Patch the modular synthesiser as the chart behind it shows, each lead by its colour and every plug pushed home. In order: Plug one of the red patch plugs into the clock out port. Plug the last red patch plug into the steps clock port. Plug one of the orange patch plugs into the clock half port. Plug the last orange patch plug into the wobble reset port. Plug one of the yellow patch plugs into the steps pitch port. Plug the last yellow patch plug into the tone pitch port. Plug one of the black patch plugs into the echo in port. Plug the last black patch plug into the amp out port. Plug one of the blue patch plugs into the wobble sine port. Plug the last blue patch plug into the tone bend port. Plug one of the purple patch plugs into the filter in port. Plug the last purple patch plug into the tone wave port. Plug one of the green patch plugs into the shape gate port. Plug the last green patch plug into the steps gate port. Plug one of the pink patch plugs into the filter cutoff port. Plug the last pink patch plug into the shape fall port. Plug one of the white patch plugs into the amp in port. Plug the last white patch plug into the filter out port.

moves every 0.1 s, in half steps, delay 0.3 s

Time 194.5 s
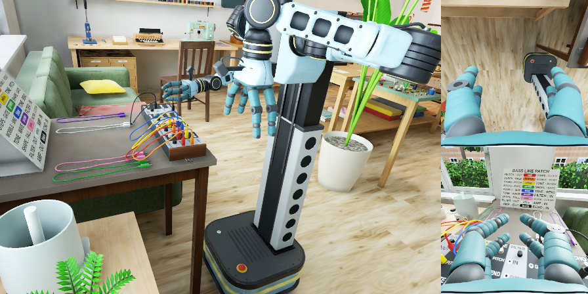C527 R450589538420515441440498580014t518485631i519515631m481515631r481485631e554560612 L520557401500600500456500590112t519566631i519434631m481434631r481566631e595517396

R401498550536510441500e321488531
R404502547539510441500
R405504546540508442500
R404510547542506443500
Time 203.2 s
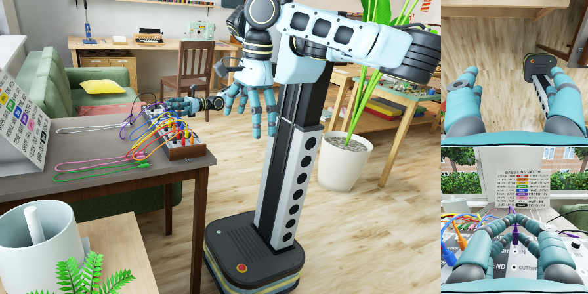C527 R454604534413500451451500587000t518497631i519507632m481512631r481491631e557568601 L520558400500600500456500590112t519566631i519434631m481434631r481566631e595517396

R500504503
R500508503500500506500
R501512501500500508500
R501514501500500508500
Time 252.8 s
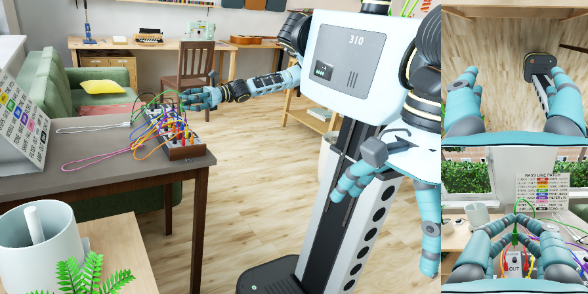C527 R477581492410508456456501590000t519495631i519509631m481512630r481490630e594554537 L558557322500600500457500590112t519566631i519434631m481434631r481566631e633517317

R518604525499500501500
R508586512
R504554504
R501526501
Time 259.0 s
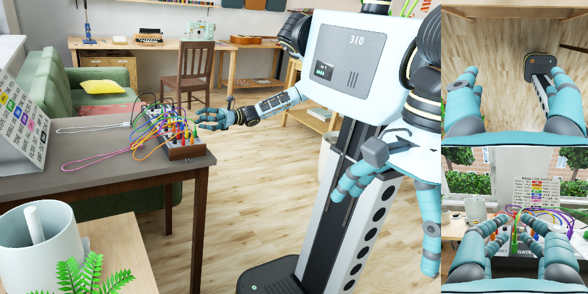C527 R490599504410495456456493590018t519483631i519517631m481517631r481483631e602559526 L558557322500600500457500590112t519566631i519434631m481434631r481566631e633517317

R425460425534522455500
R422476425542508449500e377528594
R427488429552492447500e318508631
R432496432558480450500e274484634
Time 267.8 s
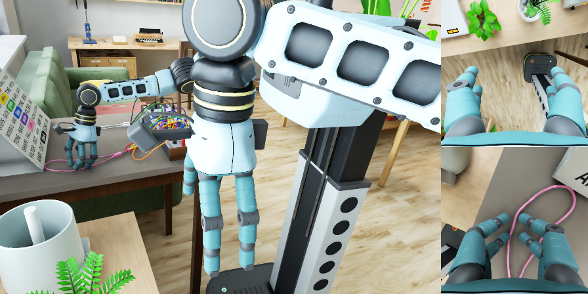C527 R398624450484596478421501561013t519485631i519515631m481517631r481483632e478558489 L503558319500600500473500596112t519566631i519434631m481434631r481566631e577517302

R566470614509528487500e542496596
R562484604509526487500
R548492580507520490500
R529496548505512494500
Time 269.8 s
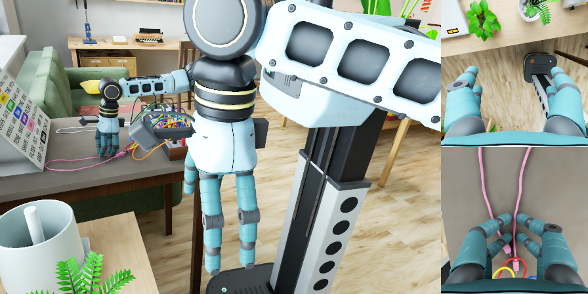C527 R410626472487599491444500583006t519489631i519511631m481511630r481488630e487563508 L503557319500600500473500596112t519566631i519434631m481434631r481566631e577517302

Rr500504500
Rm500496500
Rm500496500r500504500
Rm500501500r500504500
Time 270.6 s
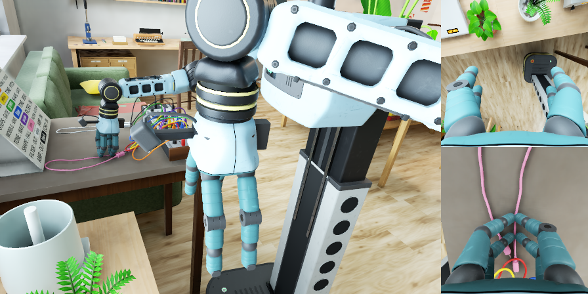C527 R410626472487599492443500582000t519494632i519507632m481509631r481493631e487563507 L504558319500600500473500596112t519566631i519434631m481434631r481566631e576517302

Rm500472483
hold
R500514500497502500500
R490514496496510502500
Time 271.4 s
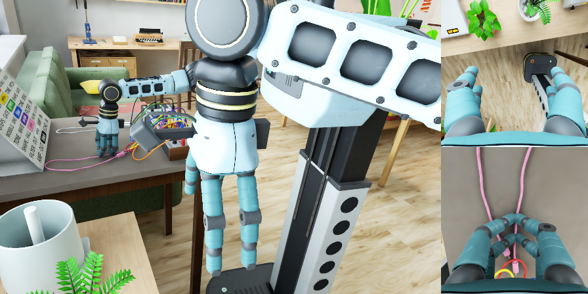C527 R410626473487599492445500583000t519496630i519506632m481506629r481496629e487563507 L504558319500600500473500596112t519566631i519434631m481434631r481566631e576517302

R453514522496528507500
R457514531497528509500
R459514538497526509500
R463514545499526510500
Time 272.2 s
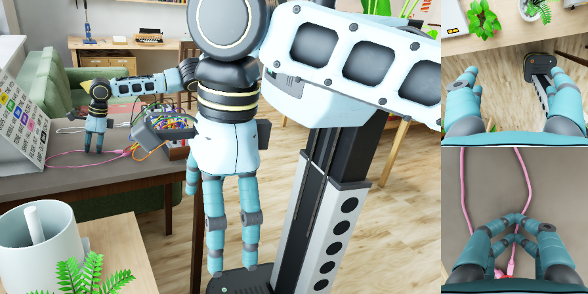C527 R397626476479597493471500596000t519496630i519506632m481505629r481495629e481560499 L504558319499600500473500596112t519566631i519434631m481434631r481566631e576517302

R479516552497526509500i500469479m500475484r500525484
R486514539t500511493i500479487m500483491r500517491
R492512526t500498499i500496496m500499499r500501499
R496510516t500490500i500508499m500509502r500491502
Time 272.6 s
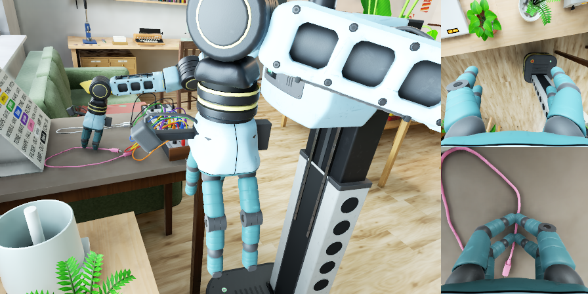C527 R393626483474596496486501599000t519496630i519506632m481505629r481495629e480559500 L504558319499600500473500596112t519566631i519434631m481434631r481566631e576517302

R498508511t500491501i500510500m500511503r500490502
R499502507m500512503r500490503
R502494504501502501500m500512503r500490503
R509480503501504499500m500512503r500491503
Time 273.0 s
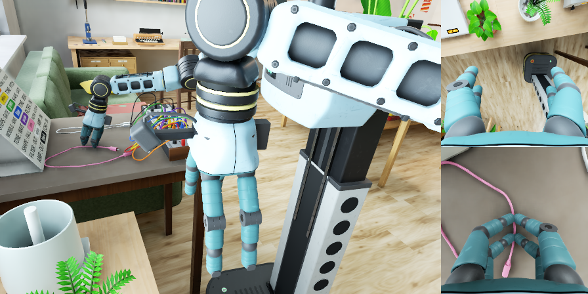C527 R391626487472596496494502600000t519492630i519507630m481506628r481492629e480558500 L504558319500600500473500596112t519566631i519434631m481434631r481566631e576517302

R521464498500506494500m500510503r500492503
R541450494499510486500m500502501r500499501e511498532
R562444489499514477500m500497500r500503500e513496534
R577452487499518472500r500504499
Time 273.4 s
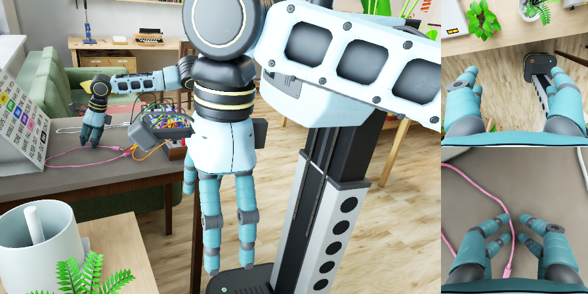C527 R391625488472596498495501600013t519486631i519515631m481516631r481484631e481559502 L503558319500600500473500596112t519566631i519434631m481434631r481566631e576517302

R583464484499522469500 L501500501
R577478487499520469500m500498499
R568490489499518472500
R545496493499512480500
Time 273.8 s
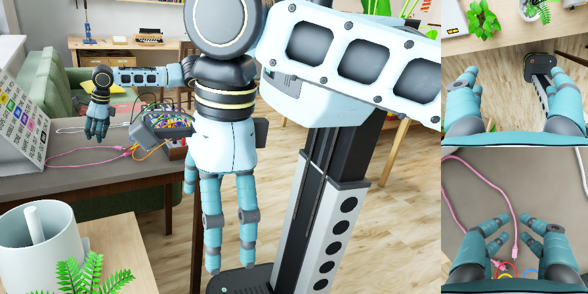C527 R399617486481598499502501600013t519486631i519515631m481517632r481483632e483559508 L503557319500600500473500596112t519566631i519434631m481434631r481566631e577517302

hold
R508498500
hold
hold
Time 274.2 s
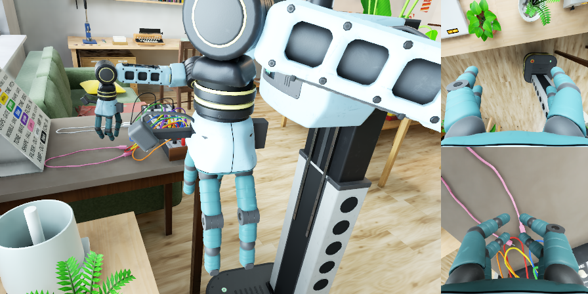C527 R411614484496600500513501599013t519486631i519515631m481515631r481484631e485560509 L503558319500600500473500596112t519566631i519434631m481434631r481566631e577517302

hold
hold
R504500501500498500500t500499500m500501500
R507508504500486500500t500498500i500501500r500499500
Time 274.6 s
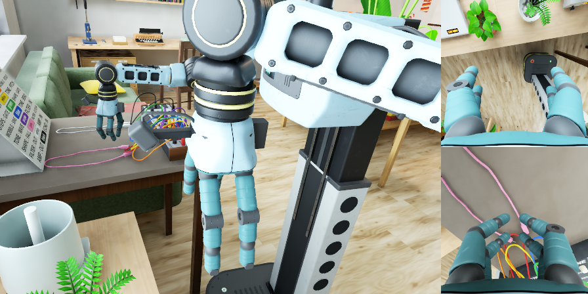C527 R412614484498600500514501599013t519486631i519515631m481515631r481484631e485560509 L503558319500600500473500596112t519566631i519434631m481434631r481566631e577517302

R513518509500472500500
R516524515500462500500
R522526518501458501500
R520528516500458503500
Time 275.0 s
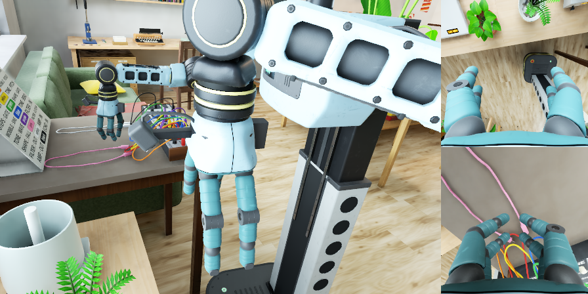C527 R412615484498600500510501600015t519484631i519516631m481516631r481484631e486560509 L503558319500600500473500596112t519566631i519434631m481434631r481566631e577517302

R517528511499460501500
R512534508500472500500
R506538503
R501544501
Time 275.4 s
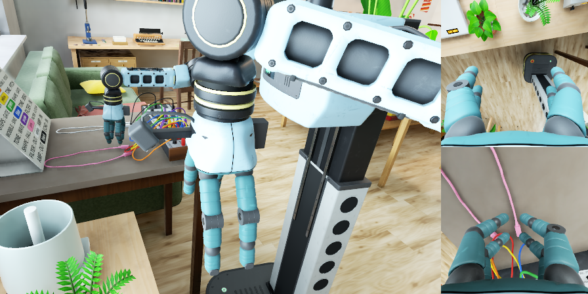C527 R415620487498600500486500599016t519484631i519516631m481516631r481483631e488561513 L503558319500600500473500596112t519566631i519434631m481434631r481566631e577517302

R501542499t500505500i500495500m500496500r500506500
R501530501
R503520503t500505500i500495500m500496500r500505500
Rt500506500i500495500m500496500r500505500
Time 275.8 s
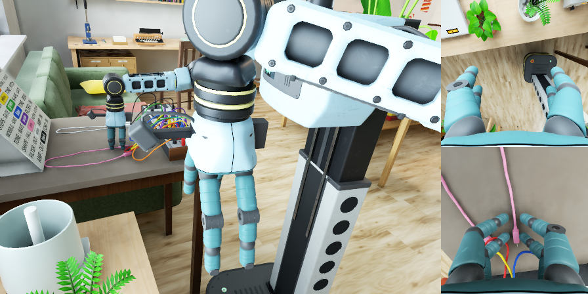C527 R416626487498600499477500597016t519484631i519516631m481516631r481484631e489562512 L503558319500600500473500596112t519566631i519434631m481434631r481566631e577517302

Rt500505500i500495500m500496500
Rt500506500i500495500
Rt500506500i500495500m500495500r500505500
Rt500506500i500494500
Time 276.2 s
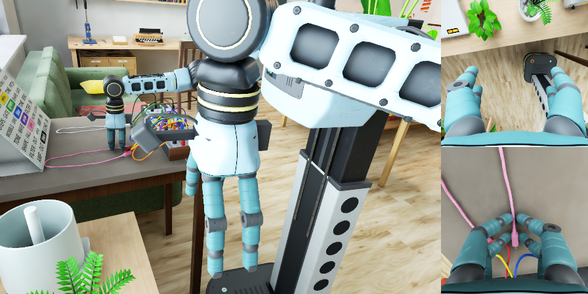C527 R416627487498600499477500597003t519491631i519510631m481514631r481486631e488562511 L504558319499600500473500596112t519566631i519434631m481434631r481566631e576517302

Rt500507499i500493499m500500499r500501500
Ri500492499
R502520507t500508496i500490495m500492497r500509497
R502510507501500499500t500516491i500478488m500479491r500520490
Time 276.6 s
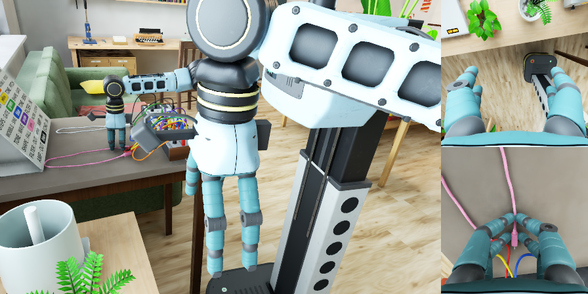C527 R416626487498600499477500597000t519494633i519508633m481513632r481487632e489562511 L504558319499600500473500596112t519566631i519434631m481434631r481566631e576517302

R502496507t500523486i500469479m500470484r500530483
R502476504t500524486i500466478m500469482r500531481
R502458504i500467478r500531481
R504456501
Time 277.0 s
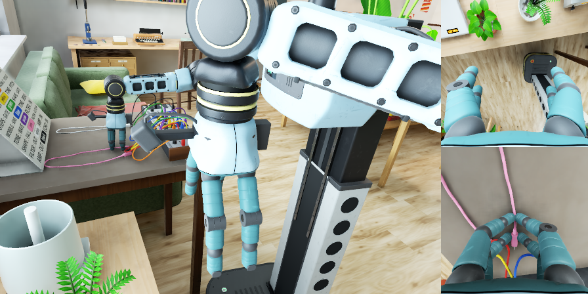C527 R416627487497600499476500597000t519494632i519508632m481511631r481489631e489563512 L504558319500600500473500596112t519566631i519434631m481434631r481566631e576517302

hold
hold
hold
hold
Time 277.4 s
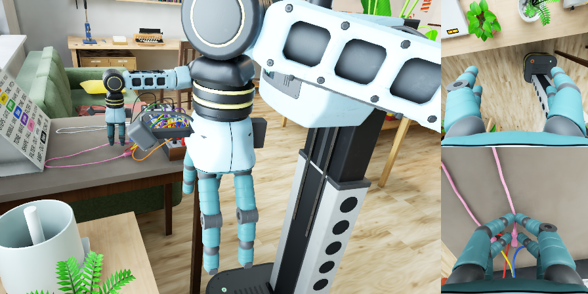C527 R416621488497600499476500597000t519494632i519507632m481511630r481489631e489562514 L503558319500600500473500596112t519566631i519434631m481434631r481566631e576517302

hold
hold
hold
R501476501
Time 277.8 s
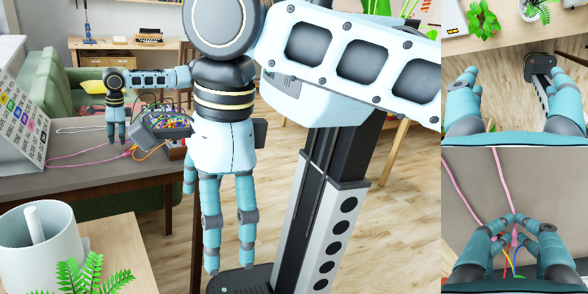C527 R416621487498600499477500597000t519494632i519507632m481511630r481489631e489561514 L503558319500600500473500596112t519566631i519434631m481434631r481566631e576517302

R503450503502500504500
R510422510508502521500e520482549
R520410516516504542500
R531410523516506559500
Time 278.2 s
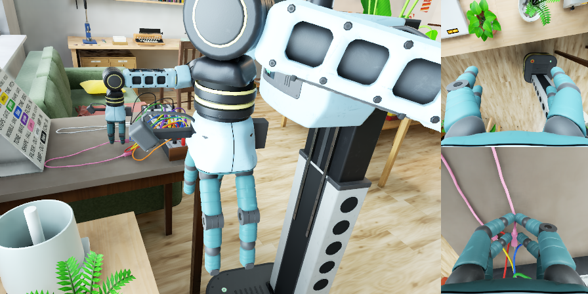C527 R416619487498600500477500597000t519494632i519507632m481511630r481489631e489561514 L503558319500600500473500596112t519566631i519434631m481434631r481566631e577517302

R535416527512506566500
R536426528507506569500
R536432528501506569500
R538440530495506570500
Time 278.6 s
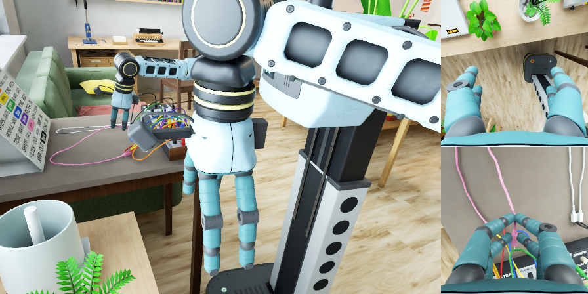C527 R418605490474596508481487597000t519494632i519507632m481511630r481489631e496558525 L503558319500600500473500596112t519566631i519434631m481434631r481566631e577517302

R541446524491502568500e597428571
R543452524486496568500e629480541
R546456529484494570500
R548460548483496571500e703576467
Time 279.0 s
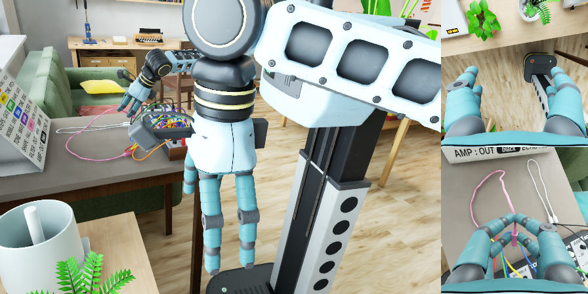C527 R423593496439578511492480598000t519494632i519507632m481511630r481489631e511549541 L503558319500600500473500596112t519566631i519434631m481434631r481566631e576517302

R553464560483496571500e718588424
R558472570481492570500e711582390
R564480573481488567500
R573488587484480553500
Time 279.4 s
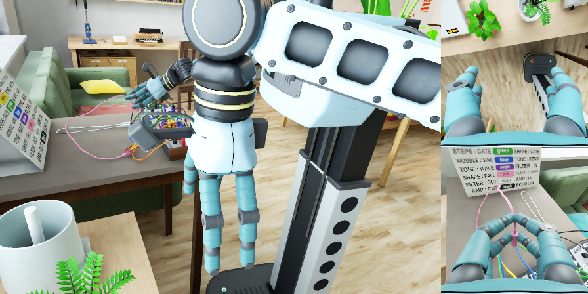C527 R430586500413550501495489599000t519494632i519507632m481511630r481489631e535550545 L503558319500600500473500596112t519566631i519434631m481434631r481566631e576517302

R581494597487470537500
R587500609491462524500e561440499
R588508614491458519500e533444514
R586528613492456514500e505468518
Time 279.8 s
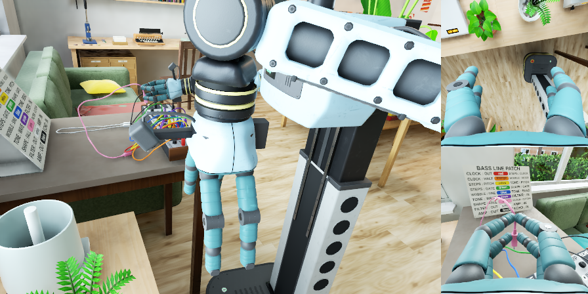C527 R440581511402517490489497599000t519494632i519507632m481511630r481489631e566560528 L503558319500600500473500596112t519566631i519434631m481434631r481566631e576517302

R580550607492458512500
R564580584493464510500
R540604557495472509500
R522608529497482506500
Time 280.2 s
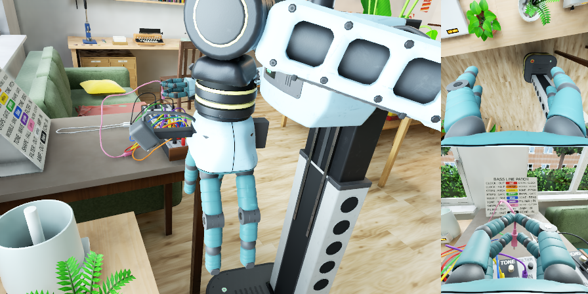C527 R454583529406505465465500594000t519494632i519507632m481511630r481489631e574550530 L503557319500600500473500596112t519566631i519434631m481434631r481566631e576517302

R509592514
R504558504500496500500
R503528500
hold
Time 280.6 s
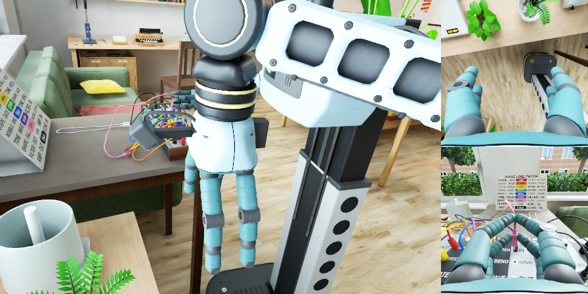C527 R461599538413499451451500587000t519494632i519507632m481511630r481489631e565556533 L503557319500600500473500596112t519566631i519434631m481434631r481566631e576517302

hold
hold
R501500501
hold
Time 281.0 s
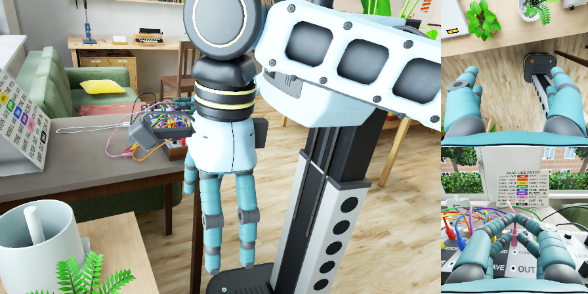C527 R461604538413499450450500587000t519494632i519507632m481511630r481489631e561559532 L503558319500600500473500596112t519566631i519434631m481434631r481566631e576517302

hold
hold
hold
R503500500501500501500
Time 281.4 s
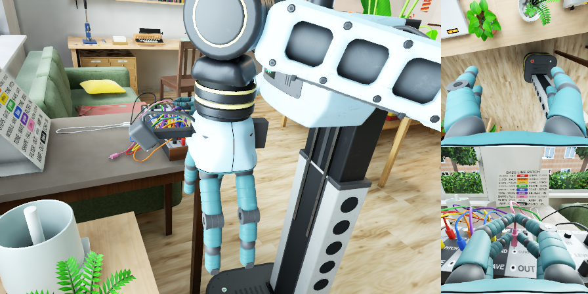C527 R461604538413500450450500587000t519494632i519507632m481511630r481489631e561559532 L503558319500600500473500596112t519566631i519434631m481434631r481566631e576517302

R503504500503500506500
R504508498504500507500
R503512500
R501514499
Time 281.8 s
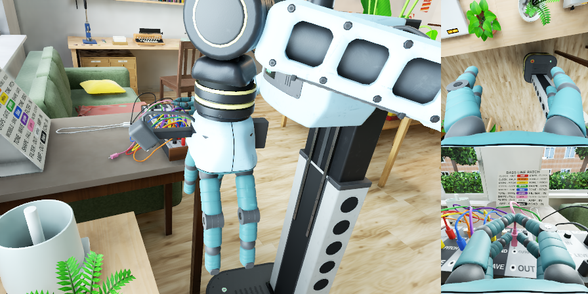C527 R461604538413500450450500587000t519494632i519507632m481511630r481489631e561559532 L503558319500600500473500596112t519566631i519434631m481434631r481566631e576517302

R501514501
R500514500
R501514501
hold
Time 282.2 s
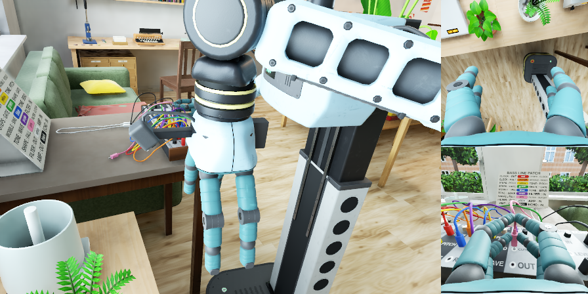C527 R461606538413498450450497587000t519494632i519507632m481511630r481489631e560561531 L503558319500600500473500596112t519566631i519434631m481434631r481566631e576517302

hold
hold
hold
R497504500t500519489i500473484m500476487r500524487
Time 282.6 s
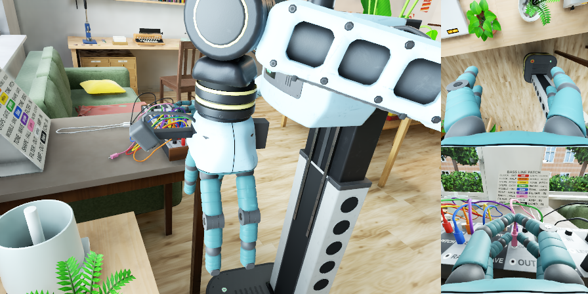C527 R461608538413498450450497587000t519494632i519507632m481511631r481489631e558562531 L503558319500600500473500596112t519566631i519434631m481434631r481566631e576517302

R494504497t500516492i500478488m500481491r500519491
R494504497t500513494i500482491m500485494r500515493
Rt500511495i500485493m500488495r500513495
Rt500510496i500487494m500490496r500510496
Rt500509496i500489495m500491497r500509497
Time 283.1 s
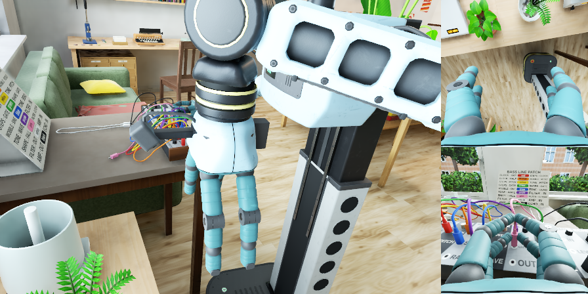C527 R461608538413498450450497587000t519494632i519507632m481511631r481489631e558562531 L503558319500600500473500596112t519566631i519434631m481434631r481566631e576517302

Rt500508496m500492497r500508497
Rt500508497i500490496m500493498r500507498
Rt500516492i500477488m500479490r500521490
Rt500529481i500461470m500462474r500538474
Rt500538467i500451447m500452452r500548452
R497504500t500539466i500451445m500452450r500548450
R497508500t500537468m500452451
R497514500i500452446
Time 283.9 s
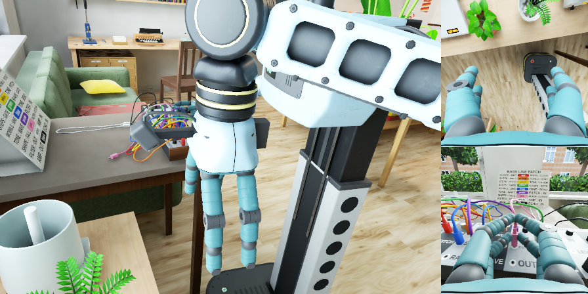C527 R461608538413498450450497587000t519496632i519506632m481511631r481490631e558562531 L504558319500600500473500596112t519566631i519434631m481434631r481566631e576517302

R499520499
R497526500
R497526500t499535470
hold
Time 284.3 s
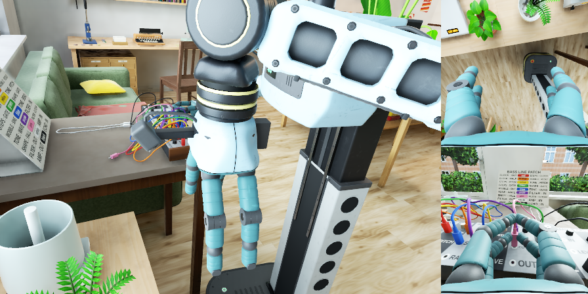C527 R461608538413498450450497587000t519498630i519506632m481510631r481490631e557563531 L504558319499600500473500596112t519566631i519434631m481434631r481566631e576517302

hold
hold
hold
R499516501
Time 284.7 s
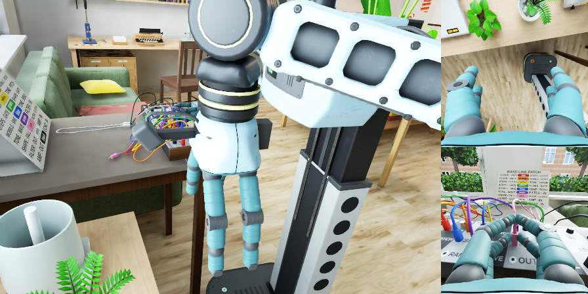C527 R461610538413497450450496587000t519498630i519506632m481510631r481490631e556564531 L504558319499600500473500596112t519566631i519434631m481434631r481566631e576517302

hold
R500516503
hold
hold
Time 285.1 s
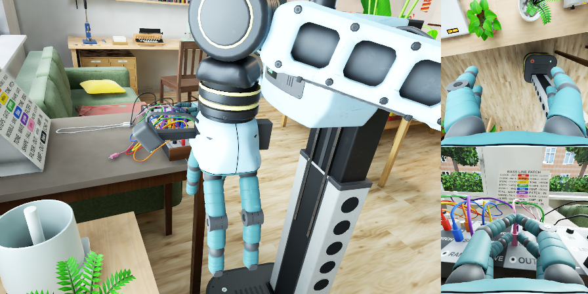C527 R461610538413497450450496587000t519498630i519506632m481510631r481490631e556564531 L504558319499600500473500596112t519566631i519434631m481434631r481566631e576517302

R499512501501500499500i500452447m500452452r500547452
R499510501t500526480i500460464m500460467r500540467
R500506500500500500500t500505495i500485489m500482490r500517490
R501504501t500488501i500507499m500503500r500496500
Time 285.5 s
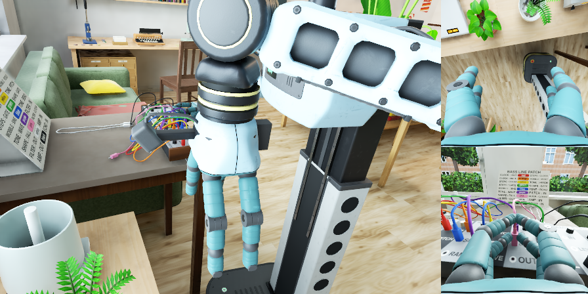C527 R461610538413497450450496587000t519498630i519506632m481510631r481490631e556564531 L504558319499600500473500596112t519566631i519434631m481434631r481566631e576517302

R501502501t499487501i500512500m500506500r500493500
R506496503i500513501m500506500r500493500
R512472505504504501500i500507501m500505500
R519446504509510505500m500502500r500499500
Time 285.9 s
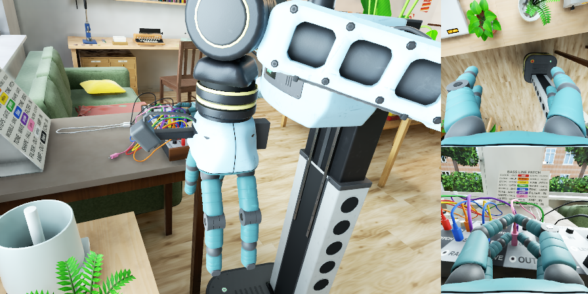C527 R461610538413497450450496587000t519491630i519508630m481513631r481487631e557564530 L504558319500600500473500596112t519566631i519434631m481434631r481566631e576517302

R515414495522526512500e591470467
R506392479530540517500m500499500e608478437
R487386455535550516500e607488414
R469396433530552509500e586502405
